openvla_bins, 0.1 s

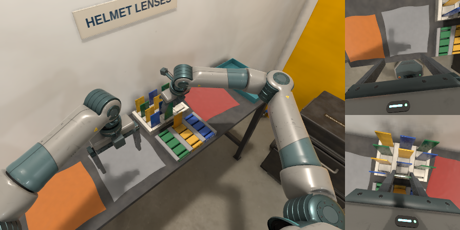R -19 -36 989, -23 41 88, 77 -48 42, 51. L -177 146 716, -1 65 76, 77 -48 42, 128. Base. Camera 829, 1 -65 -76

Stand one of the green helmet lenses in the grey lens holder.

128 124 121 128 128 128 93 128 128 128 128 128 128 255 128 128 128
